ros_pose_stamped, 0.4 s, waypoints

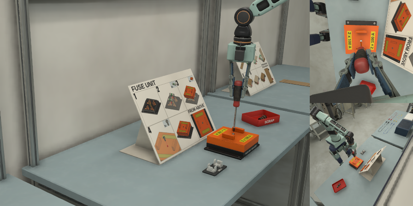R 452 -73 230, 1 -1 -100, 96 29 1, 28. Base. Camera -148 1289 610, 56 -78 -29, -81 -59 2
pose: {position: {x: 0.4524, y: -0.0726, z: 0.2305}, orientation: {x: 0.597, y: 0.802, z: 0.001, w: 0.006}}
gripper: {position: 0.0281}
base: {forward: 0.0000, left: 0.0000, turn_left: 0.000}

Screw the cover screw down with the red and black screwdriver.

pose: {position: {x: 0.4520, y: -0.0718, z: 0.2159}, orientation: {x: 0.567, y: 0.824, z: 0.000, w: 0.007}}
gripper: {position: 0.0191}
base: {forward: 0.0001, left: 0.0001, turn_left: 0.000}
